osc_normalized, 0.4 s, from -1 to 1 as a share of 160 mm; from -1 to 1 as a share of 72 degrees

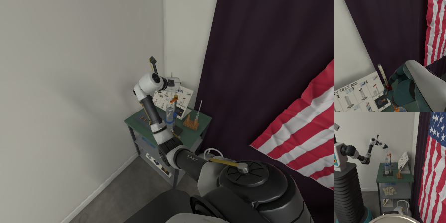R 552 -404 468, 66 -40 -64, -47 -88 8, 1, tips 16 35 124, 16 58 125, 6 45 63, -10 43 56, -22 41 51. Base. Head -33 42. Camera 62 -49 799, 62 -41 -67, -55 -84 0

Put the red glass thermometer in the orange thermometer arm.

[-0.004, 0.000, -0.363, 0.000, 0.000, 0.000, 1.00, 0.000, 0.000, 0.000, 0.000, 0.000, 0.000, 0.000, 0.000, 0.000, 0.000, 0.000, 0.000, 0.000, 0.000, 0.000, 0.000, 0.000, 0.000, 0.000, 0.000]
